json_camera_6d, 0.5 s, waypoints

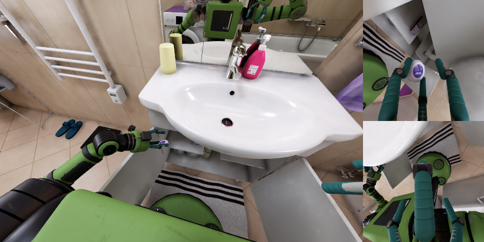R 259 111 178, -22 46 86, 96 26 11, 102. L -90 88 564, 67 7 74, 9 -100 2, 56. Camera 805, 0 -64 -77
{"right": {"position": [0.259, 0.111, 0.178], "rotation": [0.177, -0.846, 0.503, 0.959, 0.263, 0.105], "gripper": 0.102}, "left": {"position": [-0.090, 0.088, 0.564], "rotation": [-0.738, -0.052, 0.672, 0.086, -0.996, 0.017], "gripper": 0.056}}

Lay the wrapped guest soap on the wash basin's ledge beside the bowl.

{"right": {"position": [0.259, 0.110, 0.178], "rotation": [0.176, -0.846, 0.503, 0.959, 0.262, 0.104], "gripper": 0.102}, "left": {"position": [-0.160, -0.032, 0.440], "rotation": [-0.723, -0.244, 0.646, 0.280, -0.959, -0.050], "gripper": 0.046}}
